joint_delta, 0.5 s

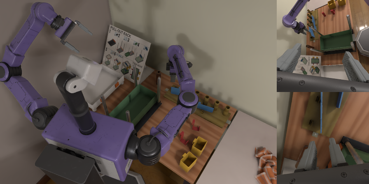R joints 91 25 92 53 -53 -113 -38, 652 -205 170, 0 0 -100, -97 -24 0, 30. L joints 137 62 91 95 110 109 -112, 403 188 548, 12 -70 -71, -73 42 -54, 94. Torso joints 703. Base. Camera -278 -378 1186, 58 26 -77, 35 -94 -5

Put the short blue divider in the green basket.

R458545506465451554513500 L499502500502500499500500 T501 B500500500
